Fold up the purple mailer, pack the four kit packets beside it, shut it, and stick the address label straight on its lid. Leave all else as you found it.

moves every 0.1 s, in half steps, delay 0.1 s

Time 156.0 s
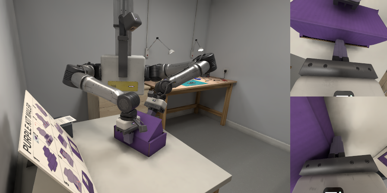C517 R481603414500600500435500424000e413541456 L503589440462581456424500565000e586522500

R501524506 L501514504505500495500e500514494
R501526506 L501512504503500497500e501512496
R501528506 L500508502e501510498
R501526506
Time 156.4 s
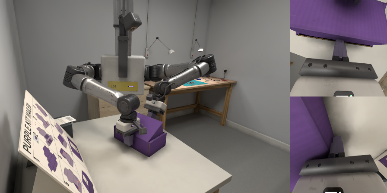C517 R481606414501600501435501424000e413543456 L504592441466585460424500565000e585524498

R501524506 L498502500
hold
L500500502
L510490514
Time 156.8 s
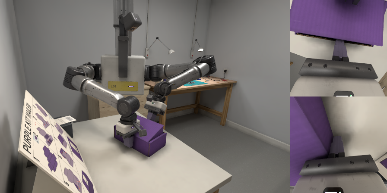C517 R481607414501600500435501424000e413543456 L504592441466585460424500565000e585524498

R501516506 L519482526
L519486524
L509496512
hold
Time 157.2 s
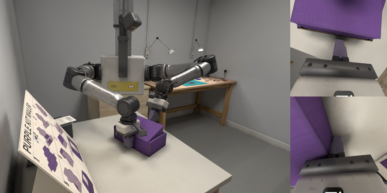C517 R481607414501600501435501424000e413543456 L507590444465585460424500565000e589524503

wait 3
L501502504
hold
hold
L499500504
hold
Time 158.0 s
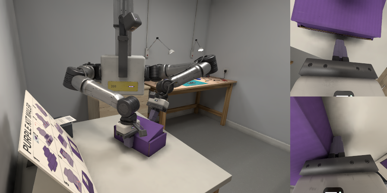C517 R481607414501600501435501424000e413543456 L507590444465585460424500565000e589524503

L498494500501500498500
L493464487510500491500
L480436472520500482500
L463446454524500479500
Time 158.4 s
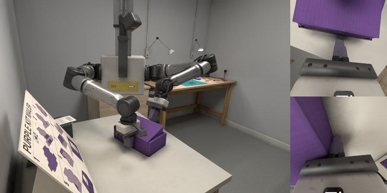C517 R481607414501600501435501424000e413543456 L506585443469588464424500565000e584518500

L452480448524502479500e410464430
L460518459521502484500e422488437
R500508506499500502500 L478538477515500488500
R490476502499506502500 L494542491508500492500
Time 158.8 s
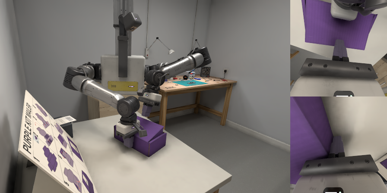C517 R481607414501600500435501424000e413543456 L498581434480595477425500566000e571514490

R479440499499512502500 L498536500505500495500
R465414501498516500500 L500530502507500494500
R455416511500516500500 L502530501509500494500
R443432529500516500500 L503530503510500491500
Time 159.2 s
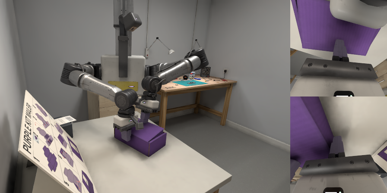C517 R476595415500600500428500430000e405534456 L497589433486598484425500566000e566517485

R437448543500516500500 L501528504510500491500
R432456550500516500500e415452516 L501522504510500491500
R431458553500516502500 L501518504510500491500
R432458555502516501500 L500512502510500491500
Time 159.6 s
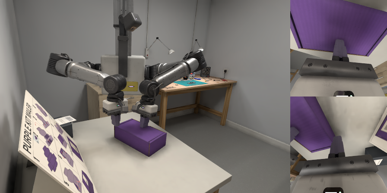C517 R463584423500600499421500439000e388524459 L498594433492599491425500566000e563519482

R430458555502516500500 L502502501509498494500
R429460553502516500500 L506466500507498494500e493478504
R436462549502516500500 L514426497505500495500e500460516
R460474531 L532406490503500497500e513458526
